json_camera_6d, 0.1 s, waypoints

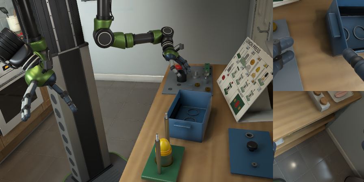R -250 58 736, 36 90 -25, -71 9 -70, 126, tips 0 -75 146, 12 74 147, -12 74 147. L 242 -94 1303, 54 84 -9, -59 30 -75, 73, tips 0 46 145, 12 -45 146, -12 -45 147. Base. Camera 707, -9 -88 -47
{"right": {"position": [-0.250, 0.058, 0.736], "rotation": [0.612, -0.425, -0.666, -0.706, 0.086, -0.703], "gripper": 0.126, "thumb": [0.000, -0.075, 0.146], "index": [0.012, 0.074, 0.147], "middle": [-0.012, 0.074, 0.147]}, "left": {"position": [0.242, -0.094, 1.303], "rotation": [0.600, -0.462, -0.653, -0.589, 0.297, -0.751], "gripper": 0.073, "thumb": [0.000, 0.046, 0.145], "index": [0.012, -0.045, 0.146], "middle": [-0.012, -0.045, 0.147]}, "base": [0.000, 0.000, 0.000]}

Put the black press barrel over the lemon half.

{"right": {"position": [-0.251, 0.058, 0.736], "rotation": [0.612, -0.424, -0.668, -0.706, 0.088, -0.703], "gripper": 0.126, "thumb": [0.000, -0.075, 0.146], "index": [0.012, 0.074, 0.147], "middle": [-0.012, 0.074, 0.147]}, "left": {"position": [0.251, -0.122, 1.387], "rotation": [0.654, -0.527, -0.544, -0.395, 0.376, -0.839], "gripper": 0.074, "thumb": [0.000, 0.046, 0.145], "index": [0.012, -0.045, 0.146], "middle": [-0.012, -0.045, 0.147]}, "base": [0.000, 0.000, -0.001]}
